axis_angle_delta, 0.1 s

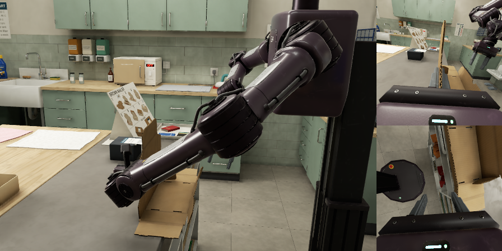R 275 -117 88, 26 23 -94, 96 -11 24, 61. L 498 84 142, 0 -100 -7, -100 -1 2, 2. Base. Camera 241 996 517, 13 -96 -26, -99 -14 2

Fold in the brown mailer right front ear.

right position: -1.1 -0.4 -2.7; rotation: -0.64 -0.12 0.76 6.8; gripper: 6.5
left position: -0.2 0.1 -0.6; rotation: 0.33 0.94 0.05 0.9; gripper: 0.0
base: 0.0 0.0 0.0
